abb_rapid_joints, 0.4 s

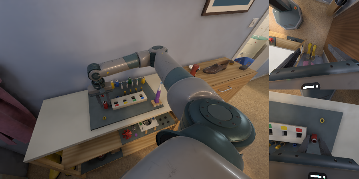R joints 83 44 -92 112 -98 85 -88, 556 -211 48, -1 0 -100, 41 91 0, 40. L joints -17 118 17 113 114 -78 29, 471 480 256, 0 0 -100, 0 100 0, 128. Torso joints 711. Base. Head -44 44. Camera 114 -56 599, 51 -50 -70, -70 -72 0
T_ROB_R: MoveAbsJ [82.6,43.6,-92.3,111.6,-97.6,85.0,-87.8], vmax, fine, tool0;
T_ROB_R: g_MoveTo 39.9;
T_ROB_L: MoveAbsJ [-17.2,117.9,16.7,113.2,113.8,-77.6,28.9], vmax, fine, tool0;
T_ROB_L: g_MoveTo 128.0;
Set_torso [710.6];
Set_base [0.0,0.0,0.0];
Set_head [-44.1,44.1];

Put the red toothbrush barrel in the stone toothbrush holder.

T_ROB_R: MoveAbsJ [82.5,43.6,-92.4,111.6,-97.7,84.9,-87.7], vmax, fine, tool0;
T_ROB_R: g_MoveTo 0.0;
Set_base [-0.1,-0.1,0.0];
